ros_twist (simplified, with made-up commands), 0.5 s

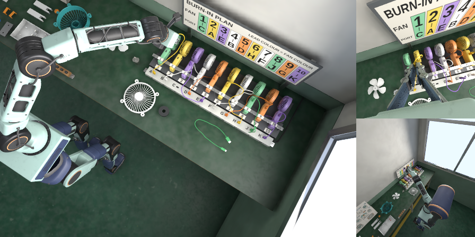R 701 -289 264, 45 -2 -89, -4 -100 0, 7. Base. Camera 246 -600 1232, 16 12 -98, 52 -86 -1

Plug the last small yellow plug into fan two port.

twist: {linear: {x: -0.018, y: -0.021, z: -0.190}, angular: {x: -0.02, y: -0.07, z: 0.03}}
gripper: {position: 0.000}
cmd_vel: {linear: {x: 0.000, y: 0.000}, angular: {z: 0.000}}
